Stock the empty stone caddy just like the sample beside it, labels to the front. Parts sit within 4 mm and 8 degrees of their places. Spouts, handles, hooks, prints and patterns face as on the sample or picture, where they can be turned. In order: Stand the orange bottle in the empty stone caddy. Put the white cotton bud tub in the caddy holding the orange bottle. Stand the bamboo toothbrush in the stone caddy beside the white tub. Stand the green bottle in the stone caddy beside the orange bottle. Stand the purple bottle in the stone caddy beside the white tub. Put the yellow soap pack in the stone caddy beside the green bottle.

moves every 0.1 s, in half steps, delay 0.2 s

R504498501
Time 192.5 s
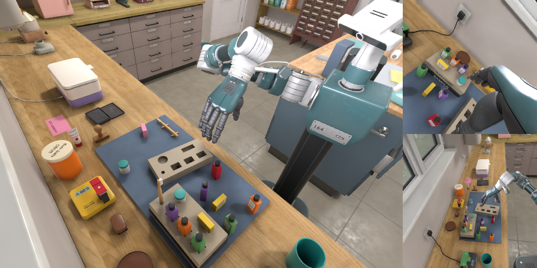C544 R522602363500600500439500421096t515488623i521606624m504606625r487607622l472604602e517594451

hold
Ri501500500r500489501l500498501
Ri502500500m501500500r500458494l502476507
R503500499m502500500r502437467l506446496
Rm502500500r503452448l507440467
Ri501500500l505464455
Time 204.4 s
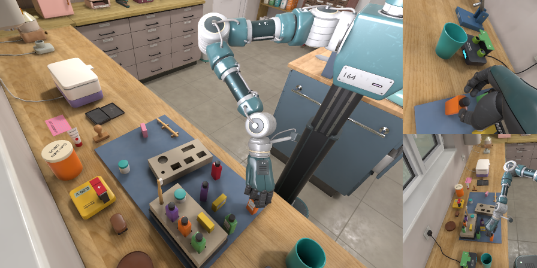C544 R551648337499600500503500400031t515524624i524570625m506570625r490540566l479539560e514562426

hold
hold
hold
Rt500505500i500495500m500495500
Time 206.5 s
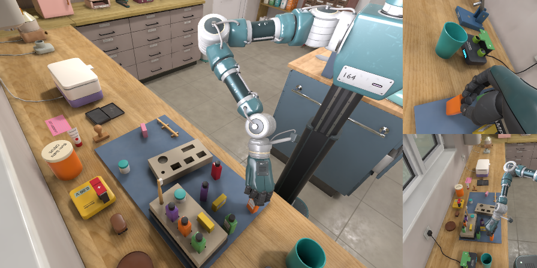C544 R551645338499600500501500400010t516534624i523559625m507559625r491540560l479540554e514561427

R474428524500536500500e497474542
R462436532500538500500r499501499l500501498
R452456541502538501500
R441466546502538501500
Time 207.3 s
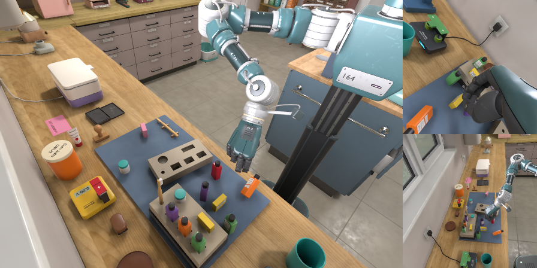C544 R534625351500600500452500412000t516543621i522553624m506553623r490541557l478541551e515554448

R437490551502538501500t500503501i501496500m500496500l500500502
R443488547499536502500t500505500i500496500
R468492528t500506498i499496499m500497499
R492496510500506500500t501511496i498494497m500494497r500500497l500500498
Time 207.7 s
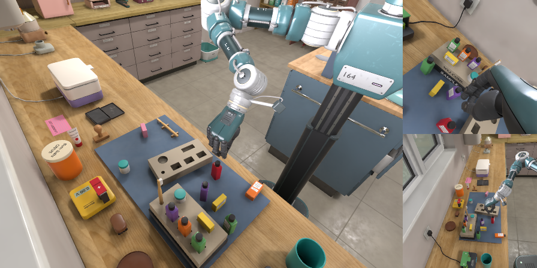C544 R518622363500600500428500431000t515541625i524552626m506551625r490540566l479539559e517553459

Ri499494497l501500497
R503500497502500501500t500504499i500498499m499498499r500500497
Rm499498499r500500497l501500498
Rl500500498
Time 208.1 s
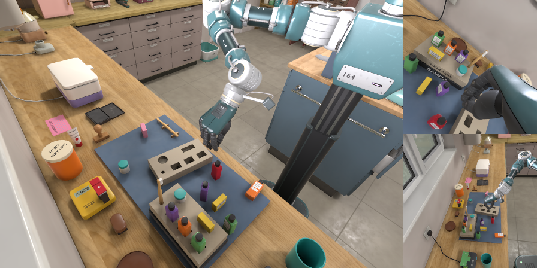C544 R517622364500600500426500433000t515542624i524550625m507550625r490540563l479539557e518554460

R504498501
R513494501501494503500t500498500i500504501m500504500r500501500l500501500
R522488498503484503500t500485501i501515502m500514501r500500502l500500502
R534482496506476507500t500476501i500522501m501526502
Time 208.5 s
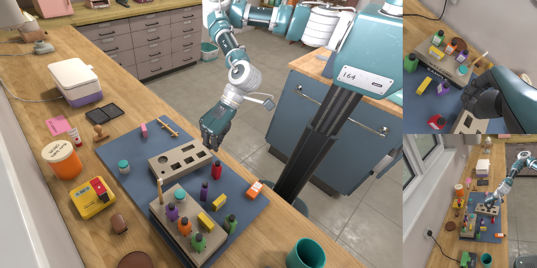C544 R517622364499600501426500433000t515542624i524551625m506551625r490540561l479539555e518553459

R545480496507468509500t500479500i500519500m500521500r500500502
R552488494506464511500i499513499m500512499r500500502l500500502
R553498495506464511500t500495499r500500502
R551510496506466511500r500500502l500500502
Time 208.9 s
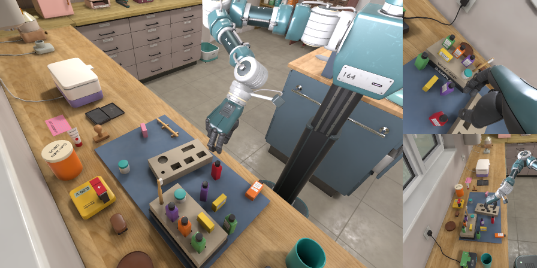C544 R524619364494600505440500420039t515520625i524573626m507575626r490540563l479539557e517553459

R549520495506466511500
R546528496504464512500
R544530498504464512500
R543530499504464512500e495502490
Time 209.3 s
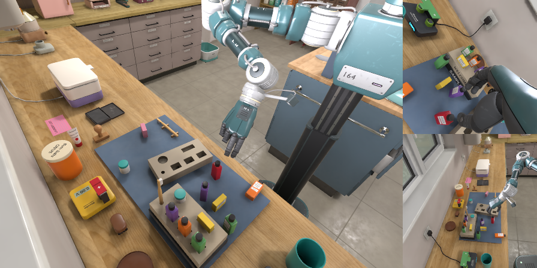C544 R533621362484599507463500407045t515517624i524577626m506577625r490540566l478539559e516554455

R541532499502466511500
R539532498501466513500
R541532499501466513500
R541532499499464513500
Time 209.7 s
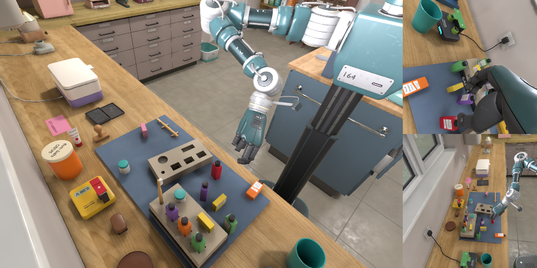C544 R541628362474597503487500401046t515517624i524577626m506577625r490540566l478539559e516556451

R541534499499464513500
R541532499498464512500
R540532501498466512500
R540534501496466511500
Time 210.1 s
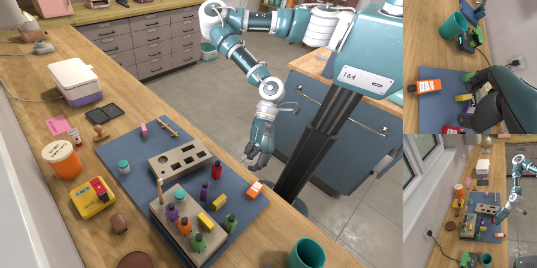C544 R550636361464593494517500401046t515517624i524577626m506577625r490540566l478539559e515559448

R537534499496466511500
R532538500496464511500e502516490
R530540501494464510500e500512494
R527542502494466510500
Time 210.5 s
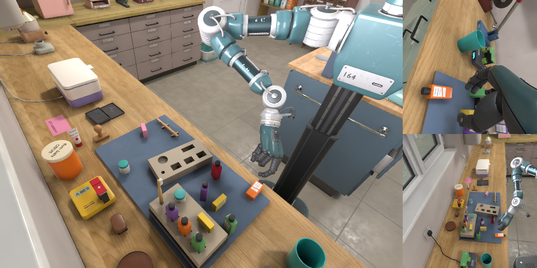C544 R556643360459590482541500409046t515517624i524577626m506577625r490540566l478539559e515564445

R520544503494466510500
R516546504492464510500
R511546504490466509500
R506538502493472508500
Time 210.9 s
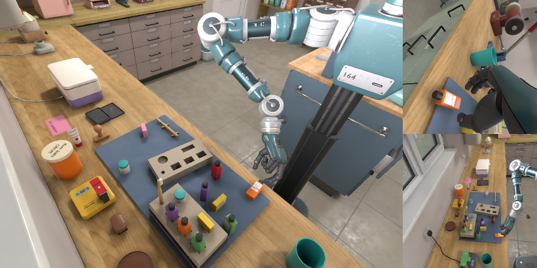C544 R561652360459585467563500422046t515517624i524577626m506577625r490540566l478539559e516568444

R502526501495478507500
R502514501497486503500
hold
hold
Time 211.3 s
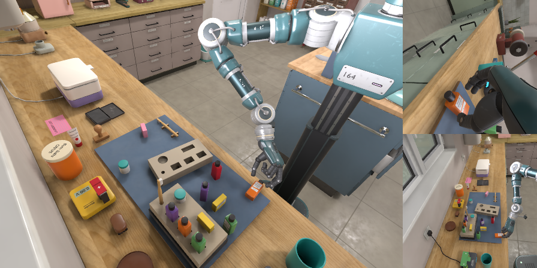C544 R561658360462582458575501433046t515517624i524577626m506577625r490540566l478539559e516570446

hold
R501506496
R498514493501500503500
R497522492
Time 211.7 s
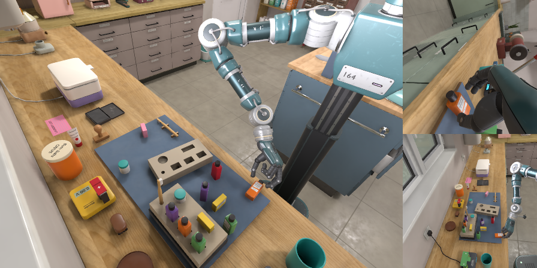C544 R561659360462582457575500434046t515517624i524577626m506577625r490540566l478539559e516571446

R497524492
R498520495
R500516496
R501512496
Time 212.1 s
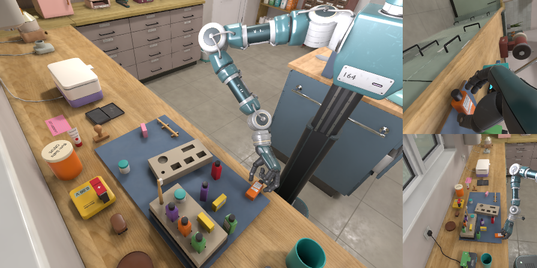C544 R560664358461582457575501434046t515517624i524577626m506577625r490540566l478539559e517574444

R501508498
hold
hold
Rt500503500i500496500m500497500
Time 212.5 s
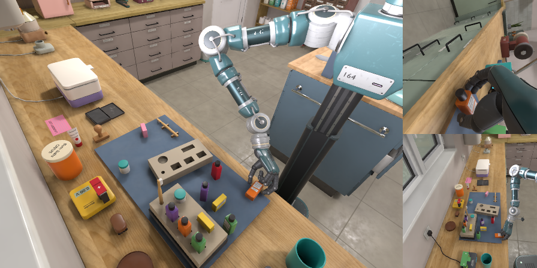C544 R559665358461582457575501434046t515517624i524577626m506577625r490540566l478539559e517575443

Rt500506500i500494500m500495500
Ri500494500m500495500
Rt500504500i500494500m500495500
Rt500504500i500494500m500495500
Rt500504500i500493500m500495500
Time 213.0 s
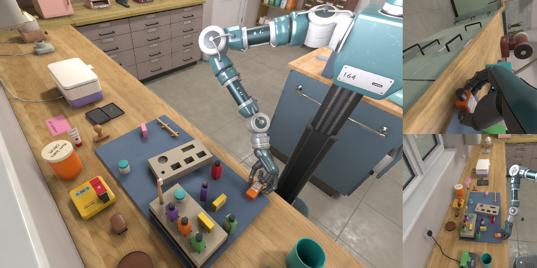C544 R559665358461582457575501434033t515522624i524570626m506571625r490540566l478539559e517575443

Rt500499500i500499500m500495500
Rt500504499i500497499m500498499
Rt501511498i499495498m500497498r500500498l501500498
Rt502517496i499492498m500495498r500500497
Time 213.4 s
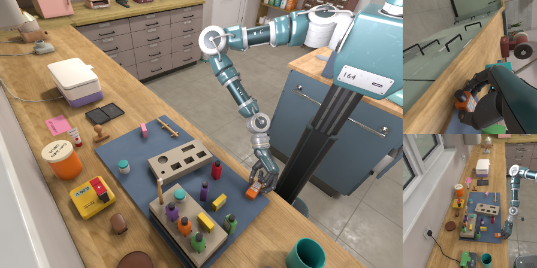C544 R559665358461582457575501434031t515521625i524567626m506567626r490540566l478539559e517575443

Rr500500497l501500497
R504500500i499491498m499494498r500500497e505510515
Rm499493498r500500497l500500498e510522530
R504500500r500500497l500500498e515530540
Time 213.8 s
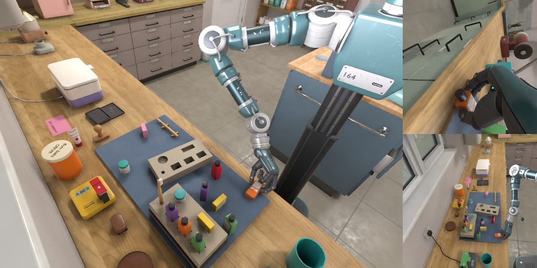C544 R559665358461582457575501434029t515524624i524567626m507568625r490540562l479539556e517576444

R503498499498498499500e516530541
Rt501515497r500501497l500501498e518528537
Re519528535
R503498499l500501498e521530534
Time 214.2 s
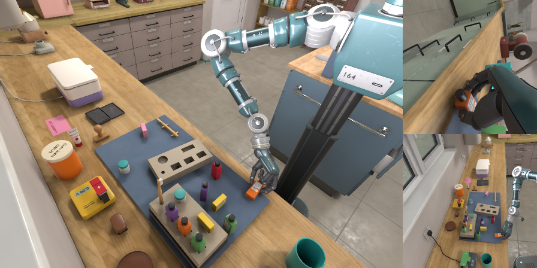C544 R559666358462582457576501435029t515524624i524567626m506567625r490540558l479540553e521582451

R503498499499502502500e522530532
Rr500501499l500501498e523528530
Re523528530
Re525528531
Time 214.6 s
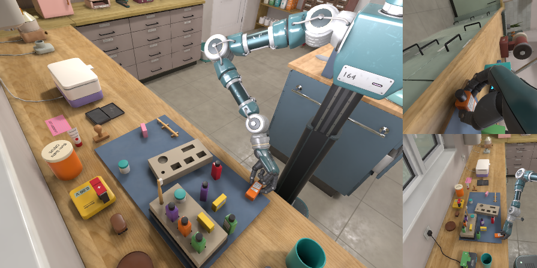C544 R559665358461582457575501434029t515524624i524567626m506567625r490541557l478541552e525588457

R502498501r499501499e527530530
Re530530529
R503498499497500501500e532532527
Re535534526
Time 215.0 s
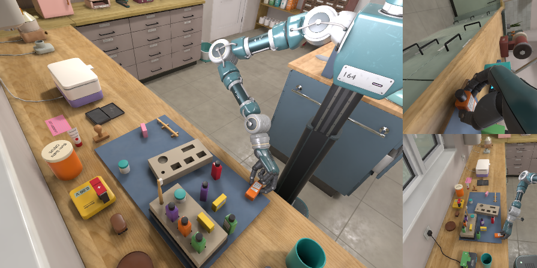C544 R559665358462582457576501435029t515524624i524567626m506567625r490542556l478542551e531595463

Re539536526
Re544538525
R500498500e548540525
Re552542522
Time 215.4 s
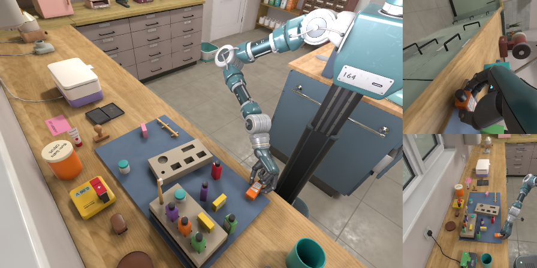C544 R559665358462582457576501435029t515524624i524567626m506567625r490542556l478542551e539603468

R502494501
R502486501500502500500e514508508
R500470500503506499500
R502458501508512495500
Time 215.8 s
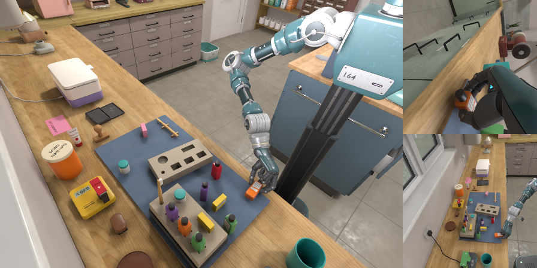C544 R559664358462582457576501435029t515524624i524567626m506567625r490542556l478542551e546608471

R499452502513520490500
R494450504515526484500
R490452509516528480500
R487456512516530480500
